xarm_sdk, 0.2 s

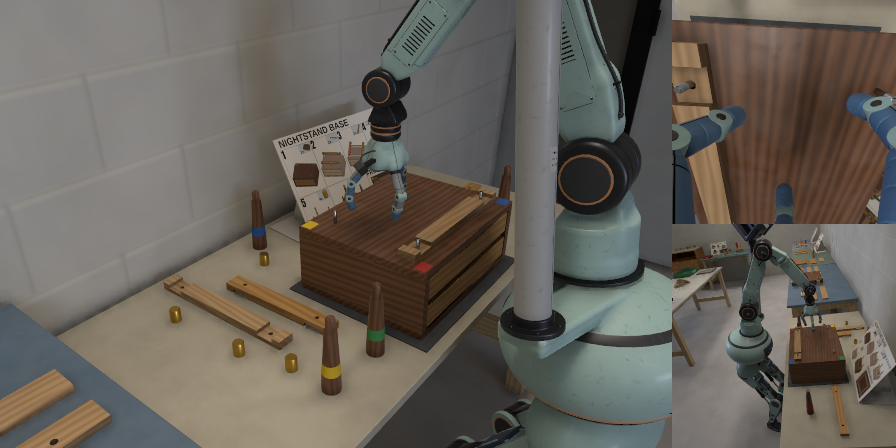R 338 125 224, 0 -2 -100, 98 -17 1, 104, tips 0 -46 146, 58 34 147, -58 34 146. Base. Camera -499 819 752, 73 -50 -47, -57 -82 -1
arm.set_servo_cartesian([337.8, 124.8, 224.2, 179.6, 1.1, 79.9])
arm.set_gripper_position(622)
arm.move_thumb(0.0, -45.5, 146.4)
arm.move_index(58.0, 33.5, 146.7)
arm.move_middle(-58.3, 34.0, 146.5)
base.move(0.0, 0.0, 0.0)

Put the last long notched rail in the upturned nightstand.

arm.set_servo_cartesian([362.1, 175.9, 216.2, 179.3, 0.1, 70.0])
arm.move_thumb(0.0, -46.2, 146.9)
arm.move_index(58.1, 33.8, 146.1)
arm.move_middle(-58.0, 33.8, 146.5)
base.move(-0.1, 0.0, 0.0)
